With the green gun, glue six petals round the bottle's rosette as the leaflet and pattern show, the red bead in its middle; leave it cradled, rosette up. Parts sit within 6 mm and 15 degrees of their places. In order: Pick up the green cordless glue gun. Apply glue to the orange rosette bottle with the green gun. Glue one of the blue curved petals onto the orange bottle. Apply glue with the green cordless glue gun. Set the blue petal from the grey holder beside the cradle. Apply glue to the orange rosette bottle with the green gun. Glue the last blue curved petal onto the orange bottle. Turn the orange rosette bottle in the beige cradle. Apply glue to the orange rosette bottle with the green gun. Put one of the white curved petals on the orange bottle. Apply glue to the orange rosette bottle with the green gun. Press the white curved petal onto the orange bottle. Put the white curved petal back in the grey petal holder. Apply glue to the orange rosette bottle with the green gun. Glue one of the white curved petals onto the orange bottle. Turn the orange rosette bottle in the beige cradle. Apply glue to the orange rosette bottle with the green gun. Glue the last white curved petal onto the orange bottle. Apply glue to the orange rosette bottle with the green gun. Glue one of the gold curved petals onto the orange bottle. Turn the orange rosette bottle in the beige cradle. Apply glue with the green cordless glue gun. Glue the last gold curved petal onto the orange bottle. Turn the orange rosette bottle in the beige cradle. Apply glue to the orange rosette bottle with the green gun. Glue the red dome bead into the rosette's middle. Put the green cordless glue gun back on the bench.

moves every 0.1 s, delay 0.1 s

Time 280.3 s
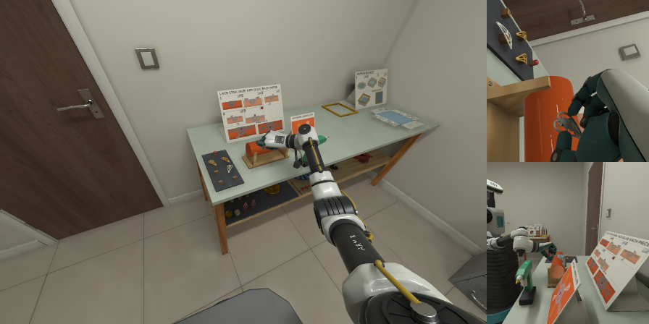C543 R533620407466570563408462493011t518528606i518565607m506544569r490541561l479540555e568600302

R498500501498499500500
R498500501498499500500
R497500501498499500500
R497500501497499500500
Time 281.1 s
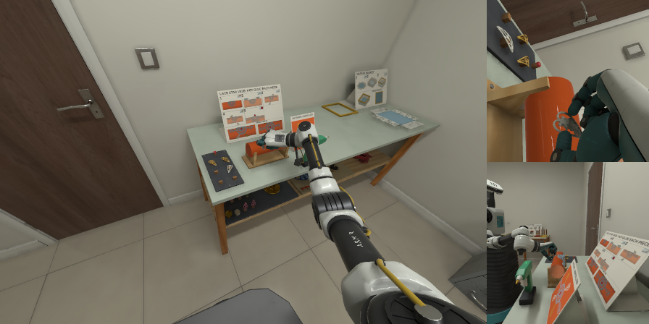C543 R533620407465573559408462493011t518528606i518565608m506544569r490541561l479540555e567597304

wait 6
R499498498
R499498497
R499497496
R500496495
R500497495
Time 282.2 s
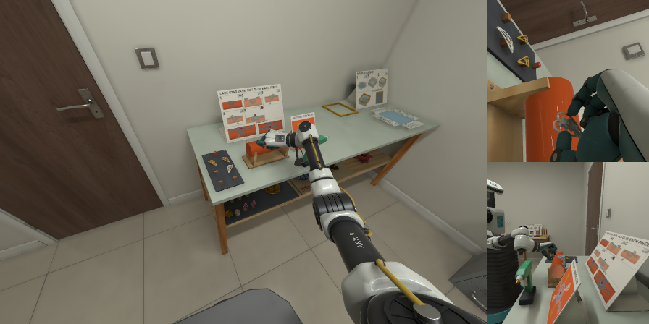C543 R533620406465573559408462494011t518528606i518564608m506544569r490541561l479540555e568598303

R501499495
hold
hold
hold
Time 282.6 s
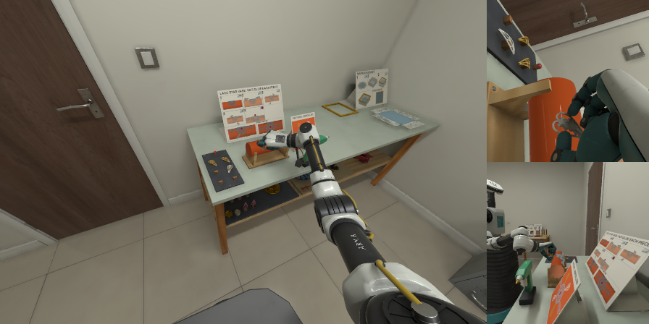C543 R533621405465573559408461494011t518528606i518564608m506544569r490541561l479540555e569599301

R499498499
R499499500t499501500r500500499
Rt499500500i500499500r500500499
Rt500499500i500501500r500500501
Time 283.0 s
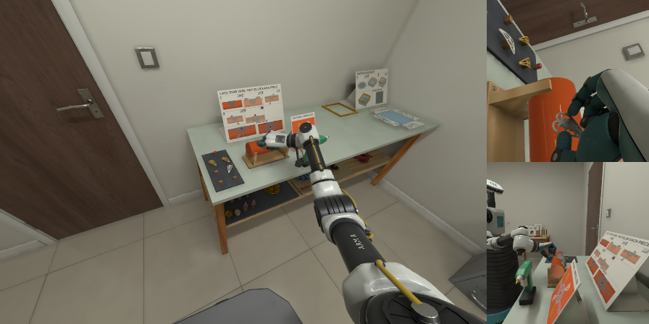C543 R533621405465573559408461493011t517528606i518564608m506544569r490541561l479540555e569599302

Rt500496501i500503500r500500501
Rt500494501i499506500
Rt500496500i499506500m500500502r500500502l500500502
Rm500500504
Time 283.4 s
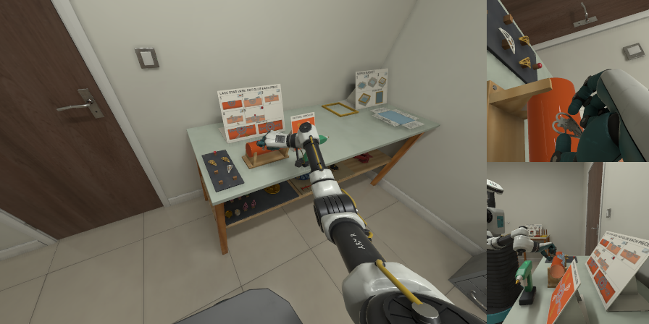C543 R533621405465573559408461493016t517524607i517567608m506544569r490540562l479540555e568598302

Rm500500504r500500502
Rm500500503r500500502l500500502
Rm500500502
R499497498r500500502
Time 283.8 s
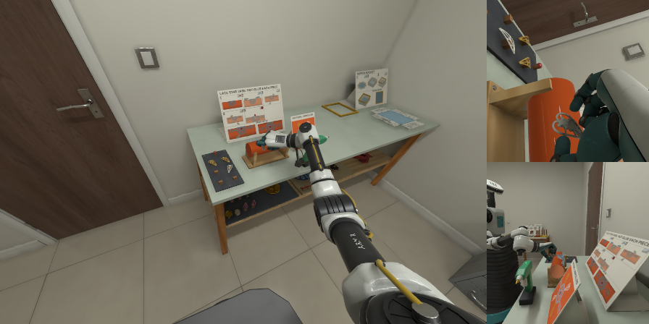C543 R533621405465573559408461493020t517523607i517571608m506543574r490540565l478540558e568598302

R500495497l500499501
R501493496
R502486494
R502481494
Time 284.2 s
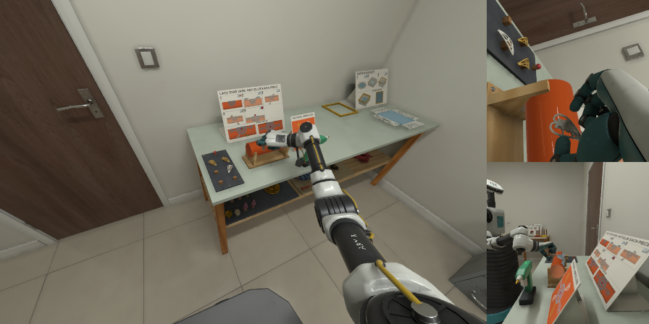C543 R533619404465573559408461493020t517523607i517571608m506543574r490540566l478539559e570599301

R502479494
R501482496
R500489497
hold
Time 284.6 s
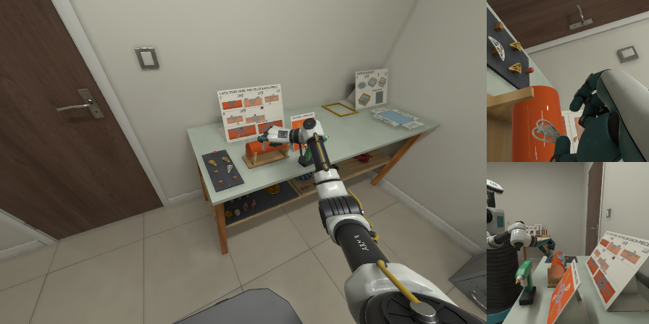C543 R534613403465573559408462493020t517523607i517571608m506543574r490540566l478539559e572598301

hold
R499494498493503495500
R498489496484507490500
R495482494473513484500
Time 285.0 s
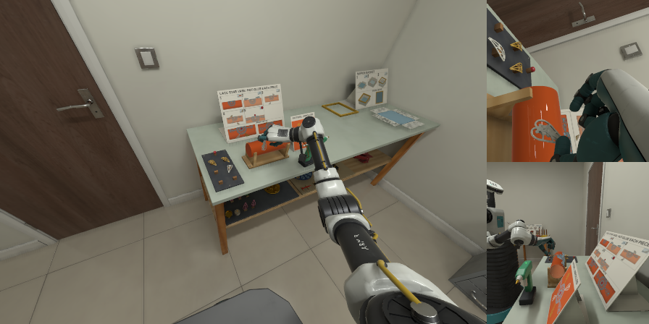C543 R534612403469578555406465498020t517523607i517571608m506543574r490540566l478539559e571598301

R494481492466518480500
R494481491469518481500
R495486491477515485500
R498492494488509491500
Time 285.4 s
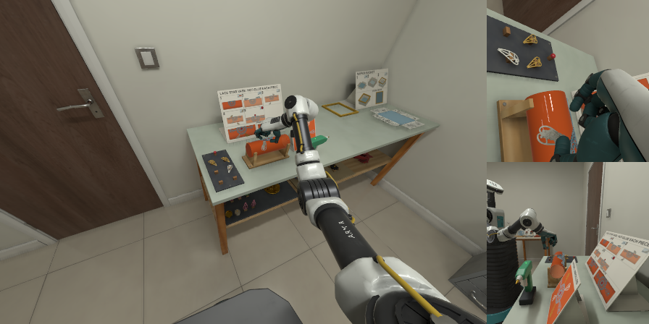C543 R534607399498598522404492528020t517523607i517571608m506543574r490540566l478539559e557590310

R499495497495503496500
R500497498
hold
hold
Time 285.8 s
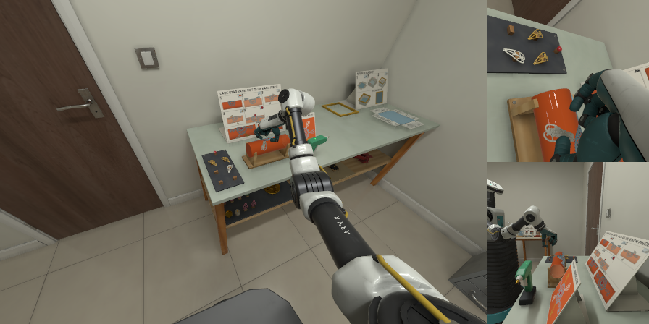C543 R534605398504599514406499533020t517523607i517571608m506543574r490540566l478539559e551586312

B502498501
B509493503
B519487505
B527481508
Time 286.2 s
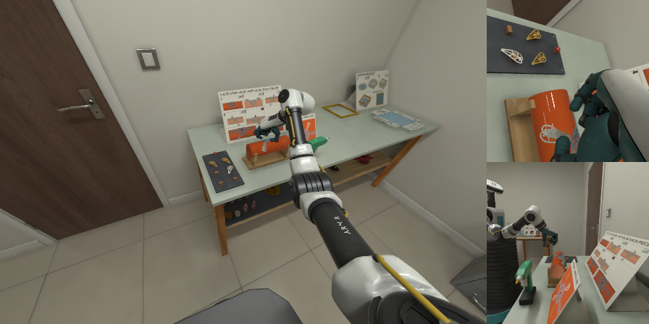C542 R534605399504599515405499533020t517523607i517571608m506543574r490540566l478539559e552587313

R500502503 B534475510
B539472512
B540471512
B540472512
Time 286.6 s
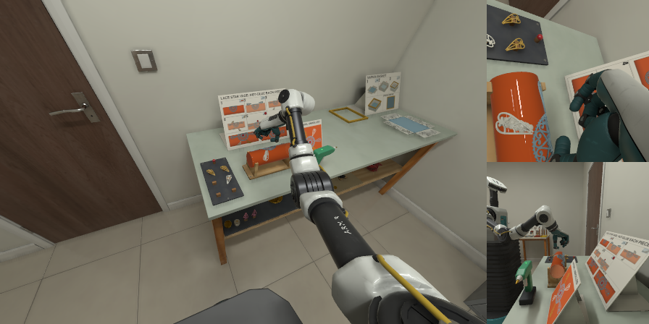C543 R534606398504599514406499533020t517523607i517571608m506543574r490540566l478539559e551586310

B535475510
B529479509
B520485506
B511492503
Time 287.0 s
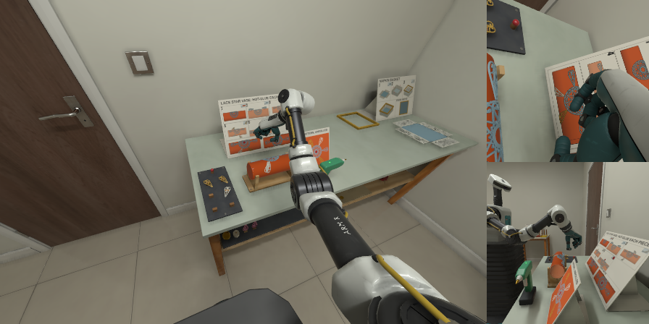C543 R533606397504599514405499533020t517523607i517571608m506543574r490540566l478539559e551587309

hold
hold
hold
hold
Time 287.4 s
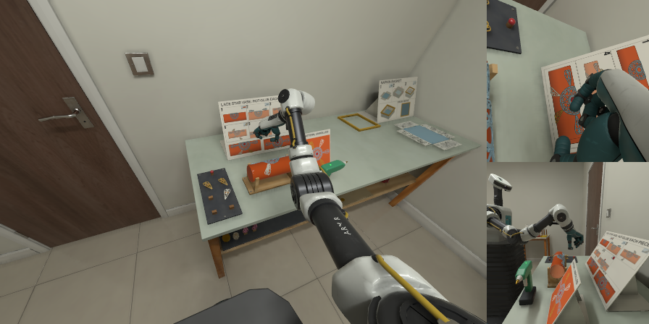C543 R534605397504599515405499533020t517523607i517571608m506543574r490540566l478539559e552587313

hold
hold
hold
hold
